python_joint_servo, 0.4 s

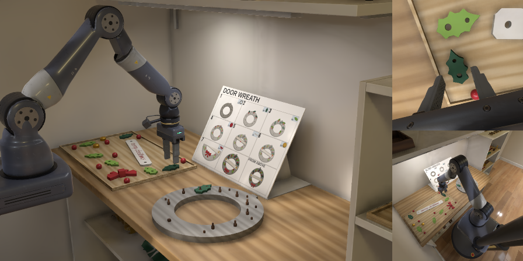R joints 0 54 82 0 44 -3, 547 -1 847, 0 0 -100, -5 100 0, 46. Torso joints 538. Base. Camera -245 -1414 1460, 51 80 -30, 84 -54 -3
arm.servo_j([0.002, 0.935, 1.437, 0.002, 0.772, -0.055])
arm.gripper.move(0.046)
torso.move(0.538)
base.move(0.000, 0.000, 0.000)

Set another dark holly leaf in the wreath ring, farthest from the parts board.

arm.servo_j([-0.001, 0.992, 1.428, 0.002, 0.724, -0.052])
